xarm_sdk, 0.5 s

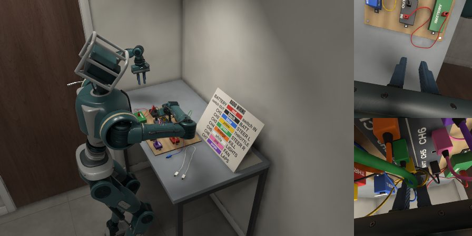R 410 174 68, -1 73 -69, -100 0 1, 13. L 360 390 206, -1 -10 -99, -100 1 1, 25. Base. Camera -169 -1259 1109, 35 74 -57, 90 -43 -1
right.set_servo_cartesian([410.4, 173.5, 67.8, 179.1, 46.6, -90.7])
right.set_gripper_position(98)
left.set_servo_cartesian([359.5, 389.8, 205.6, 179.6, -6.0, -90.4])
left.set_gripper_position(192)
base.move(0.0, 0.0, 0.0)

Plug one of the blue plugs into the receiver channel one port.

right.set_servo_cartesian([412.1, 167.2, 74.7, 179.1, 46.5, -90.6])
right.set_gripper_position(4)
left.set_servo_cartesian([359.3, 390.2, 205.5, 179.6, -6.0, -90.4])
base.move(0.0, -0.1, 0.0)
